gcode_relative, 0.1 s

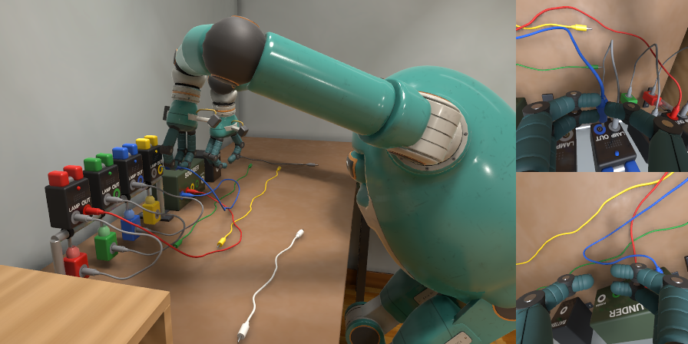R 494 -148 111, 1 -15 -99, 57 82 -12, 19, tips 0 -18 130, 12 18 131, -12 18 131. L 553 111 170, 14 24 -96, 12 96 26, 3, tips 0 11 129, 12 -9 129, -12 -9 131. Base. Camera 279 916 414, 11 -95 -29, -99 -12 0

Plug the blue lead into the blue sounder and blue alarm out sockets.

T1 G91 G1 X-10.1 Y-9.9 Z5.0 A0.2 B-0.9 C-3.9 S19.3
T2 G91 G1 X3.1 Y0.6 Z-2.7 A1.3 B-0.3 C-1.2 S0.0
